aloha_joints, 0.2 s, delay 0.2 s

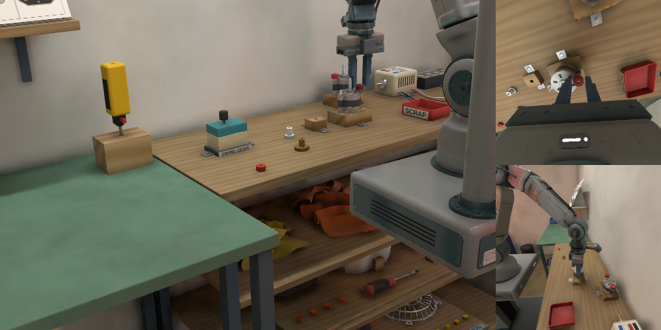R joints -8 23 -23 111 12 49 168, 511 -80 900, -1 0 -100, -15 -99 0, 26. Torso joints 440. Camera -677 889 1252, 83 -44 -35, -48 -87 -4
[-0.144, 0.400, -0.393, 1.929, 0.202, 0.859, 2.938, 0.23, 0.440]

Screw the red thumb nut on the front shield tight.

[-0.015, 0.378, -0.231, 1.932, 0.117, 0.846, 2.225, 0.23, 0.440]
